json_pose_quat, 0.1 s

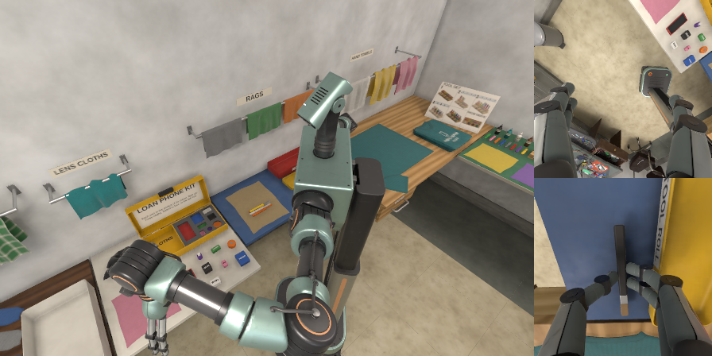R -5 -660 813, 0 0 -100, 74 -68 0, 9, tips 0 -14 145, 12 12 147, -12 12 147. L 372 519 1397, 0 0 -100, 0 -100 0, 126, tips 0 75 145, 12 -74 147, -12 -74 147. Base. Camera 88 717 2072, 15 -71 -69, -98 -18 -3
{"right": {"position": [-0.005, -0.660, 0.813], "rotation": [0.001, -0.915, -0.403, 0.001], "gripper": 0.009, "thumb": [0.000, -0.014, 0.145], "index": [0.012, 0.012, 0.147], "middle": [-0.012, 0.012, 0.147]}, "left": {"position": [0.372, 0.519, 1.397], "rotation": [0.000, 1.000, 0.000, -0.001], "gripper": 0.126, "thumb": [0.000, 0.075, 0.145], "index": [0.012, -0.074, 0.147], "middle": [-0.012, -0.074, 0.147]}, "base": [0.000, 0.000, 0.000]}

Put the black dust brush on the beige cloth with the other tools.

{"right": {"position": [0.018, -0.638, 0.820], "rotation": [0.002, -0.915, -0.403, 0.001], "gripper": 0.000, "thumb": [0.000, -0.008, 0.143], "index": [0.012, 0.007, 0.145], "middle": [-0.012, 0.007, 0.145]}, "left": {"rotation": [0.001, 1.000, 0.000, -0.001]}}
